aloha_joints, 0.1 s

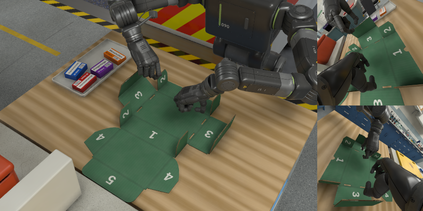R joints 94 35 -61 85 98 -82 -23, 554 -106 137, 0 1 -100, 31 95 1, 17, tips 17 23 107, 18 66 108, 6 43 69, -10 42 59, -22 41 54. L joints 91 33 -72 88 96 -69 -22, 547 58 54, 1 0 -100, -27 96 0, 19, tips 17 -24 107, 16 -73 110, 6 -43 74, -10 -41 66, -21 -39 60. Torso joints 190. Base. Camera 1329 466 953, -58 -40 -71, -56 83 0
[1.588, 0.581, -1.249, 1.539, 1.677, -1.204, -0.386, 0.20, 0.017, -0.024, 0.107, 0.016, -0.073, 0.110, 0.006, -0.043, 0.074, -0.010, -0.041, 0.066, -0.021, -0.039, 0.060, 1.647, 0.609, -1.058, 1.477, 1.712, -1.428, -0.395, 0.17, 0.017, 0.023, 0.107, 0.018, 0.066, 0.108, 0.006, 0.043, 0.069, -0.010, 0.042, 0.059, -0.022, 0.041, 0.054, 0.190, 0.000, 0.000, 0.000]

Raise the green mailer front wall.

[1.619, 0.704, -1.210, 1.704, 1.751, -1.257, -0.351, 0.18, 0.017, -0.025, 0.107, 0.017, -0.070, 0.108, 0.006, -0.044, 0.074, -0.010, -0.040, 0.066, -0.021, -0.039, 0.060, 1.631, 0.550, -1.112, 1.519, 1.583, -1.320, -0.183, 0.32, 0.016, 0.015, 0.109, 0.017, 0.078, 0.107, 0.006, 0.043, 0.074, -0.010, 0.041, 0.063, -0.022, 0.040, 0.055, 0.190, 0.000, 0.000, 0.000]
